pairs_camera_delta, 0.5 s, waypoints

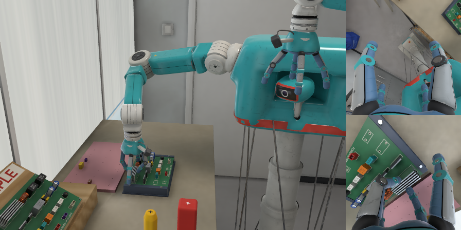R -139 195 1168, -2 93 37, -99 -6 9, 17, tips 0 -15 123, 79 0 121, 0 16 123, -76 0 122. L 305 -82 818, -1 93 36, -97 -10 22, 126, tips 0 73 123, 73 0 123, 0 -73 123, -73 0 123. Base. Camera 1512, 2 -93 -35

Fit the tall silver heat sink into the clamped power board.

R: position x=+1 y=+2 z=+1 grip=-15 thumb thumb_x=+0 thumb_y=+7 thumb_z=-3 index index_x=+0 index_y=+0 index_z=+0 middle middle_x=+0 middle_y=-11 middle_z=-5 ring ring_x=+0 ring_y=+0 ring_z=+0 | L: position x=+0 y=+0 z=+0 | base forward=+0 left=+0 turn_left=+0.0
